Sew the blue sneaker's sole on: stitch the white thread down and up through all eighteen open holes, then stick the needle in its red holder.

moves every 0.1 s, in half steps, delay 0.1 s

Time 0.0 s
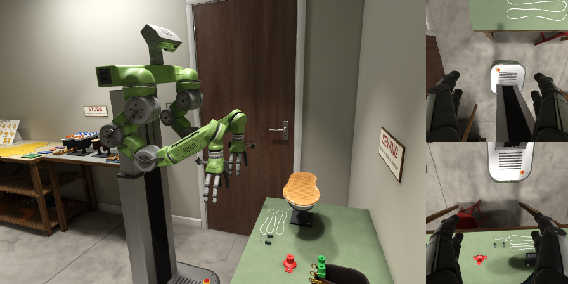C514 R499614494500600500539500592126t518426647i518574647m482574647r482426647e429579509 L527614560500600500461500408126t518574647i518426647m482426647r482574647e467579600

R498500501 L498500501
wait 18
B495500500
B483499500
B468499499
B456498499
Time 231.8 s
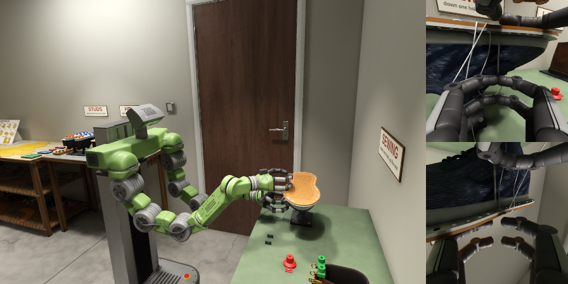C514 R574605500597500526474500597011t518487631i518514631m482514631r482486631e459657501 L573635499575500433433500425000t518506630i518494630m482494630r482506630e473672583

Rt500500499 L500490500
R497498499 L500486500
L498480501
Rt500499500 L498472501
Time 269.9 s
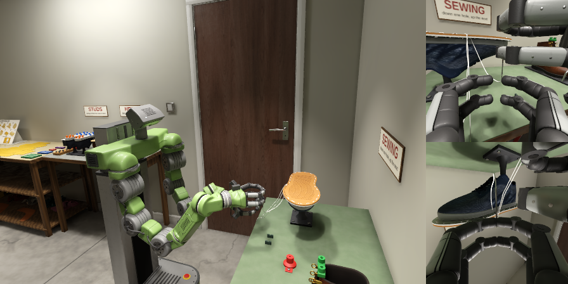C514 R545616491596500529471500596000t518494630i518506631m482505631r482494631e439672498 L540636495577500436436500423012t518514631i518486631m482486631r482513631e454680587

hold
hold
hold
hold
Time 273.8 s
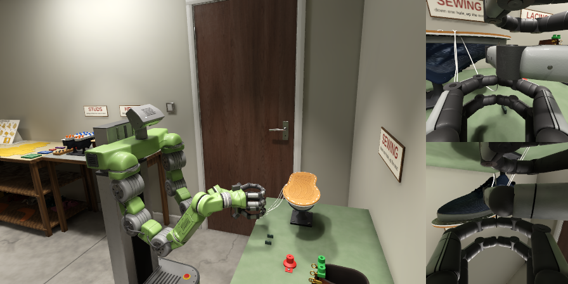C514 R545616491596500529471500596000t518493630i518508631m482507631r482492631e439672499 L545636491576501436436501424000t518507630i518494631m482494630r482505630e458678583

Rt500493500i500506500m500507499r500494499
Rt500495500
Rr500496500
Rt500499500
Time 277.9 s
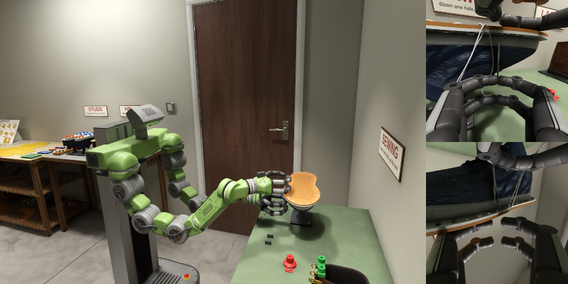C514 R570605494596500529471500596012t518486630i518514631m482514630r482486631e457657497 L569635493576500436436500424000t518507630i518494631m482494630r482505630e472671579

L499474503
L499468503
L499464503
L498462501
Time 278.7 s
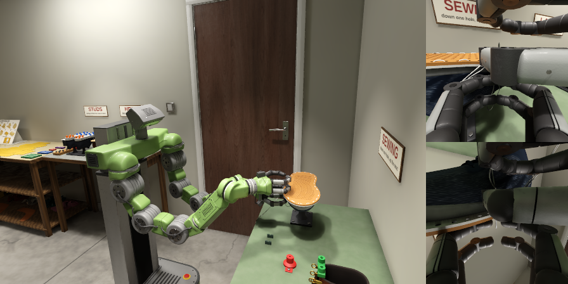C514 R570605494596500529471500596012t518486630i518514631m482514630r482486631e457657497 L570624493576500436436500424000t518507630i518494631m482494630r482505630e474666577

hold
hold
hold
hold
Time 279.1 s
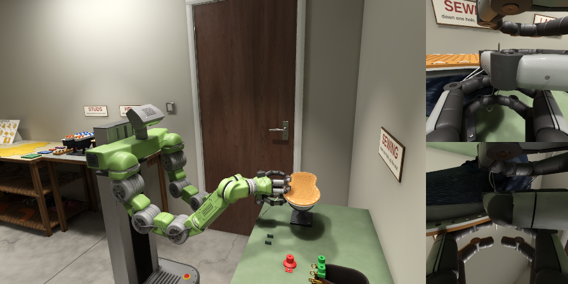C514 R570605494596500529471500596012t518486630i518514631m482514630r482486631e457657497 L570624493576500436436500424000t518507630i518494631m482494630r482505630e474666577

hold
hold
hold
hold
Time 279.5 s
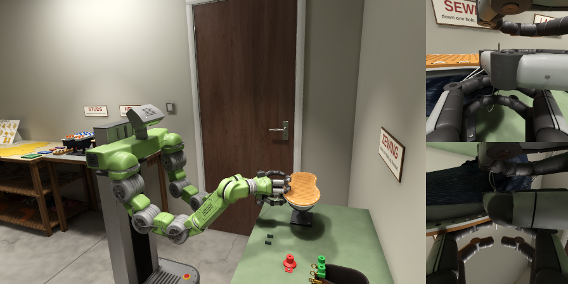C514 R570605494596500529471500596012t518486630i518514631m482514630r482486631e457657497 L570624493576500436436500424000t518507630i518494631m482494630r482505630e474666577

hold
hold
hold
hold
hold
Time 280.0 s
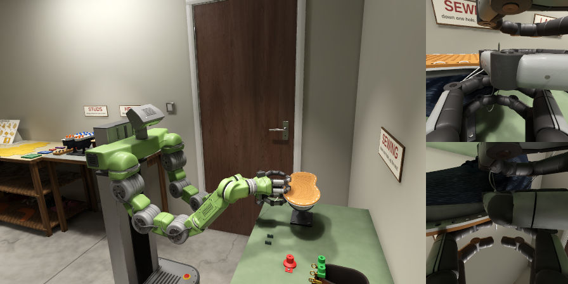C514 R570605494596500529471500596012t518486630i518514631m482514630r482486631e457657497 L570624493576500436436500424000t518507630i518494631m482494630r482505630e474666577

Rt500504500i500496500m500497500r500503500
Rt500505500i500495500m500495500r500505500
Rt500505500i500495500m500495500r500505500
Rt500504500i500495500m500495500r500505500
Rt500503500i500495500m500495500r500505500
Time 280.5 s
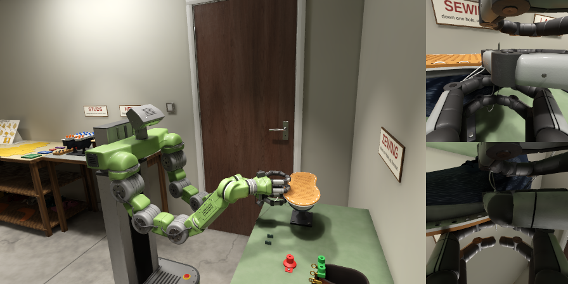C514 R570605494596500529471500596002t518491630i518509631m482510631r482491631e457657497 L570624493576500436436500424000t518507630i518494631m482494630r482505630e474666577

Rt500504500i500496500m500495500r500504500
Rt500500499i500498498m500499499r500502499
Rt500502498i500495496m500496497r500504497
Rr500505496
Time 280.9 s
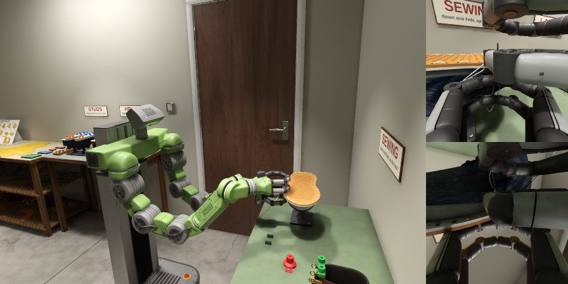C514 R570605494596500529471500596000t518493631i518506631m482507631r482494631e457657497 L570624493576500436436500424000t518507631i518494631m482494630r482505630e474666577

R498498501t500503498i500495498m500495497r500505497
R496498500
hold
R496498502 Lt500497498
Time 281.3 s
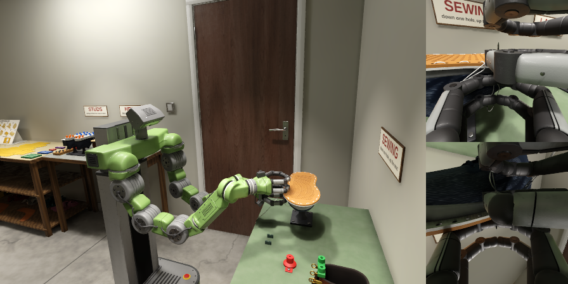C514 R570605494596500529471500596000t518493630i518505630m482506630r482494630e456657497 L570624493576500436436500424000t518507631i518494631m482494630r482505630e474666577

R496498502 Lt500500499i500501498m500502499r500499499
Lt500504500i500496500m500496500r500505500
Lt500507500i500492500m500493500r500508500
hold
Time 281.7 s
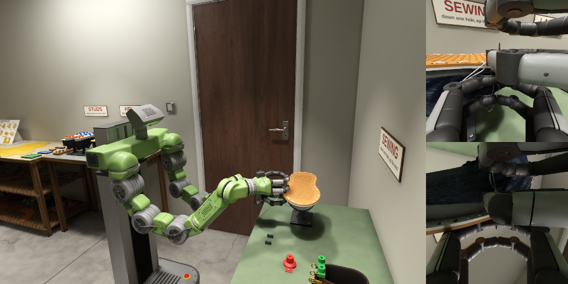C514 R569605494596500529471500596000t518493630i518505631m482506630r482494630e456657497 L570624493576500436436500424003t518510630i518491630m482490630r482509630e474666577

hold
hold
hold
L497498503t500503500i500497500m500497500r500503500
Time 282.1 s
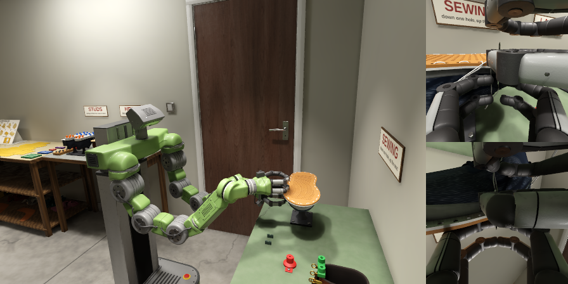C514 R569605494596500529471500596000t518493630i518505631m482506630r482494630e456657497 L570624493576500436436500424011t518514630i518486630m482487630r482513630e474666577

R498496501 L491498509t500505500i500495500m500494500r500506500
R498492501 L483498516i500495500
R497480503 L470498531
R497466503 L463498550
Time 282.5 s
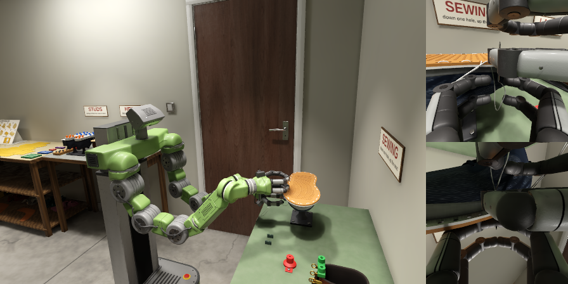C514 R569603494596500529471500596000t518493630i518505631m482506630r482494630e457656497 L566624497576500436436500424021t518518630i518482631m482481630r482519630e472668580

R496454502 L458496568
R494450496503504501500 L459498578
R480456485515516504500 L463498577
R462466471532530507500 L468498565
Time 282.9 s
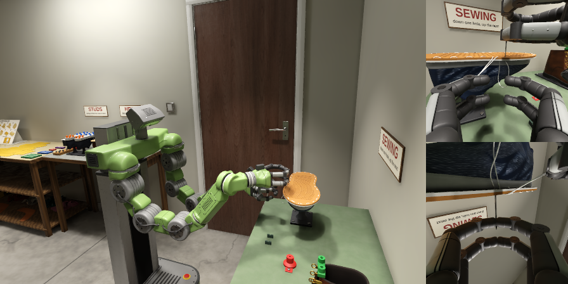C514 R569595493596500527473497596000t518493630i518505631m482506630r482494630e458651496 L559624510576500436436500424022t518519630i518481631m482481630r482519630e464674589

R439480453552548507500 L479498540
R423488438567562502500 L489500520
R415494429576570494500 L495500509
R414496427578572484500
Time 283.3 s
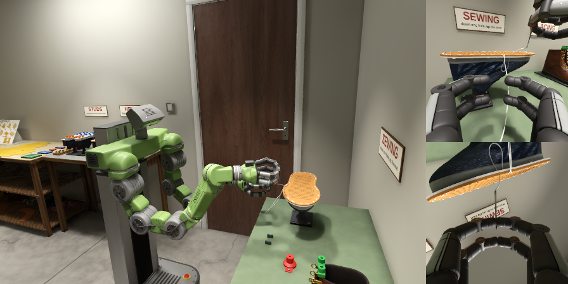C514 R555591481599500490509457590000t518493630i518505631m482506630r482494630e451656503 L555624517576500436436500424022t518519630i518481631m482481630r482519630e461676593

R414496427573572473500
R416492431565568468500
R421488437550558470500
R428482445533546476500 L497498499
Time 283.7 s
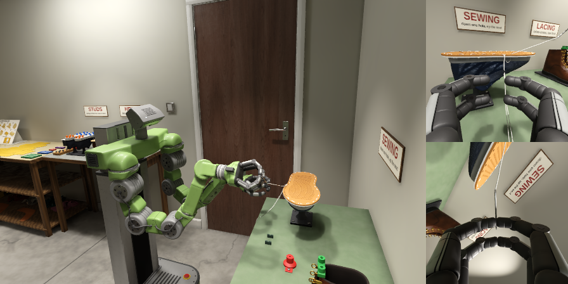C514 R535590463580500440531414541000t518493630i518505631m482506630r482494630e449657509 L555624518576500436436500424022t518519630i518481631m482481630r482519630e461675593

R434476453517534485500 L496494495503500497500
R436470457507524492500 L494490492509502491500
R429464451503516497500 L488484483517504485500
R423458443502510499500 L483480477525504478500
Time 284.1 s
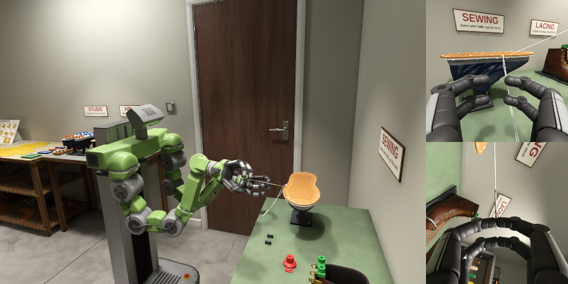C514 R523585453568500427530409528000t518493630i518505631m482506630r482494630e448654507 L554623516576500435435507424022t518519630i518481631m482481630r482519630e462675591

R414452432 L480476472531504472500
R408446424500502500500 L480474470532506470500
R404444421 L479472468532506470500
R405444423 L479474468532506470500
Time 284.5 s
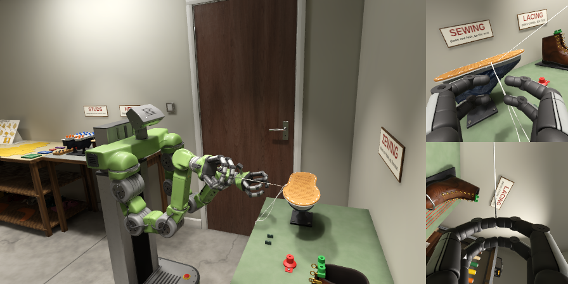C514 R504574438566500424531409527000t518493630i518505631m482506630r482494630e443647494 L550618510573500432437537432022t518519630i518481631m482481630r482519630e464672587

R405442423 L480474470532506470500
R405442423 L480474470532506468500
R402442422 L480472470532506468500
R402444422 L480474470532506468500
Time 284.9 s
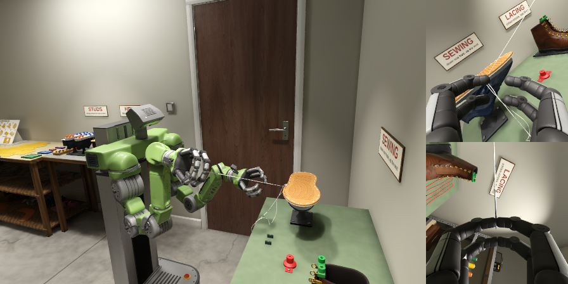C514 R482561418566500424531409527000t518493630i518505631m482506630r482494630e431636478 L546612502570500429448569449022t518519630i518481631m482481630r482519630e465669583

R403442423 L480472470531506466500
R405442423 L481474469530506469500
R406444424 L485476467528506470500
R406444424e435452420 L491478467522506472500
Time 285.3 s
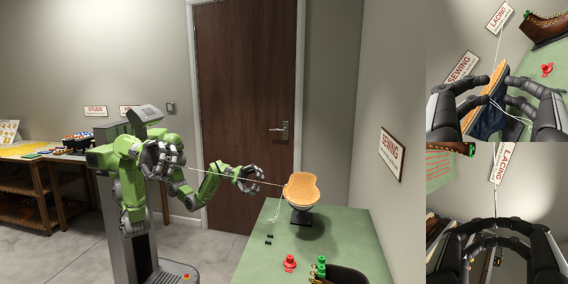C514 R464551403566501425531409526000t518493630i518505631m482506630r482494630e414623466 L542607495567500426463587466022t518519630i518481631m482481630r482519630e467665578

R406444424 L506484460516504482500
R409444425 L520488453510502489500
R415448434 L531494453
R427454446 L535496456
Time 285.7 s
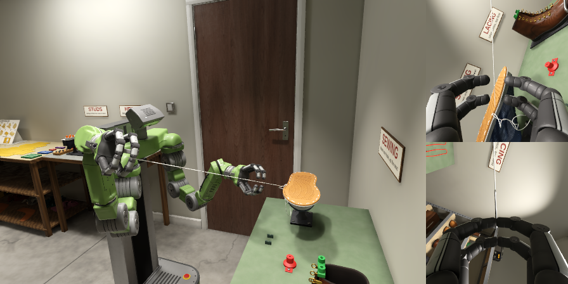C514 R444539386566501425531409526000t518493630i518505631m482506630r482494630e400611454 L545604485566500424474594478022t518519630i518481631m482481630r482519630e471660571

R442464456 L530498464
R454472466 L521500475
R466480478 L512500488
R476484487 L505498496
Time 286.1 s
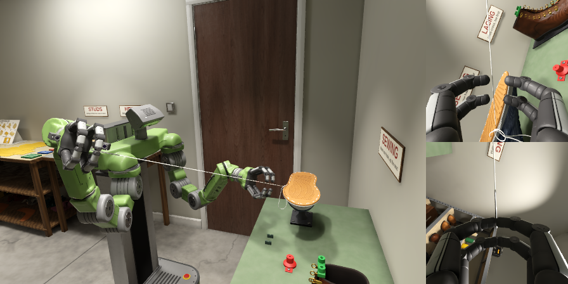C514 R432532376566501425531409526000t518493630i518505631m482506630r482494630e392603452 L551604477565500424474594478022t518519630i518481631m482481630r482519630e474657568

R485488491
R489494496
R494496501
hold
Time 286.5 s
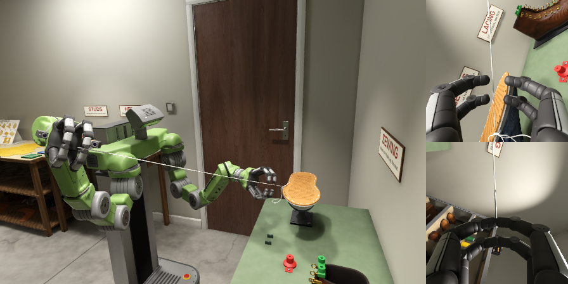C514 R430531374565500424531409527000t518493630i518505631m482506630r482494630e391601452 L551604477565500424474594477022t518519630i518481631m482481630r482519630e474657568

hold
hold
hold
hold
